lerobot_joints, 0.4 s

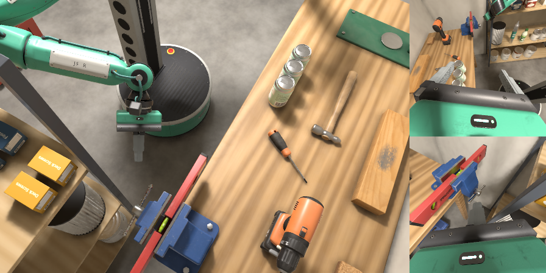R joints 92 105 -110 128 25 -80 -96, 398 -656 162, 36 -71 -61, -78 -58 22, 0. L joints 55 23 -29 117 -89 85 -32, 494 9 366, 0 -85 -53, -95 16 -25, 110. Torso joints 733. Camera 655 -833 937, -16 37 -91, 87 49 5
{"right_j1.pos": 92.1, "right_j2.pos": 104.5, "right_j3.pos": -110.1, "right_j4.pos": 128.1, "right_j5.pos": 24.7, "right_j6.pos": -80.1, "right_j7.pos": -95.8, "right_grip.pos": 0, "left_j1.pos": 54.8, "left_j2.pos": 23.4, "left_j3.pos": -29.3, "left_j4.pos": 117.5, "left_j5.pos": -88.6, "left_j6.pos": 85.1, "left_j7.pos": -31.6, "left_grip.pos": 100, "t1.pos": 733.2}

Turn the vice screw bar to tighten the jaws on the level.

{"right_j1.pos": 85.0, "right_j2.pos": 100.7, "right_j3.pos": -114.6, "right_j4.pos": 127.1, "right_j5.pos": 11.9, "right_j6.pos": -85.4, "right_j7.pos": -112.0, "right_grip.pos": 0, "left_j1.pos": 54.9, "left_j2.pos": 23.4, "left_j3.pos": -29.3, "left_j4.pos": 117.4, "left_j5.pos": -88.6, "left_j6.pos": 85.2, "left_j7.pos": -31.5, "left_grip.pos": 100, "t1.pos": 732.7}
